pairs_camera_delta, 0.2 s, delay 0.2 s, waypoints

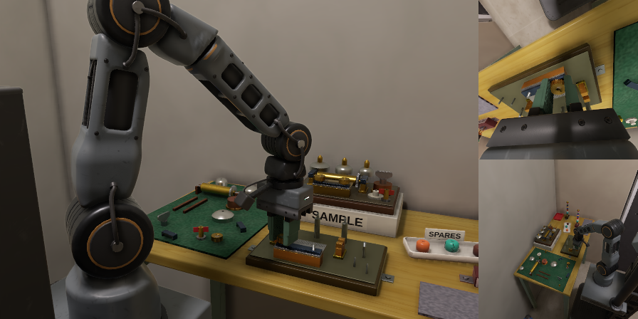R 86 146 752, 1 97 25, -76 -16 63, 22. Base. Camera 1261, -1 -97 -25

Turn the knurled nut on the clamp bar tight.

position x=+0 y=+0 z=+0 rotation rx=+0.3 ry=+47.0 rz=+12.2 grip=-10 | base forward=+0 left=+0 turn_left=-0.1
